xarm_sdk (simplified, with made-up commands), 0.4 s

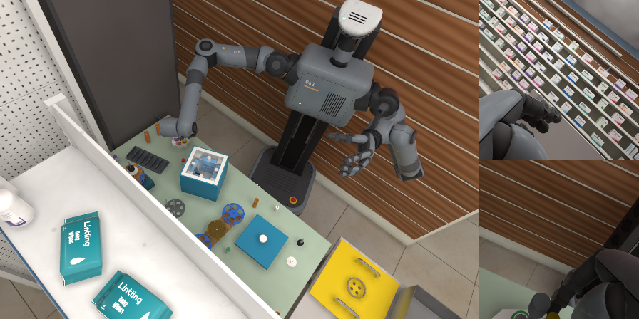R 372 -496 75, -8 -22 -97, -92 38 -1, 3, tips 17 32 124, 24 58 125, 6 44 66, -13 42 59. L 485 81 480, 49 -87 -1, -85 -48 -21, 96, tips 17 13 122, 29 -106 123, 6 -107 125, -18 -107 121. Camera 1035 -56 1049, -56 -14 -82, -40 91 12
right.set_servo_cartesian([371.8, -496.4, 75.4, -179.7, -13.6, -112.5])
right.set_gripper_position(23)
right.move_thumb(16.6, 32.0, 123.6)
right.move_index(24.5, 58.1, 125.2)
right.move_middle(5.6, 44.1, 66.0)
right.move_ring(-13.4, 42.1, 58.6)
left.set_servo_cartesian([484.8, 81.3, 480.5, -92.9, -78.0, -147.8])
left.set_gripper_position(850)
left.move_thumb(16.9, 12.6, 122.0)
left.move_index(29.1, -106.0, 123.5)
left.move_middle(5.6, -106.9, 124.6)
left.move_ring(-18.0, -107.0, 121.0)

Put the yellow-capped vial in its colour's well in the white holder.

right.set_servo_cartesian([369.6, -498.4, 65.7, -179.6, -13.7, -112.5])
right.set_gripper_position(0)
right.move_thumb(18.9, 40.0, 121.6)
right.move_index(23.5, 50.0, 122.5)
right.move_middle(5.6, 44.1, 65.9)
right.move_ring(-13.2, 41.3, 59.0)
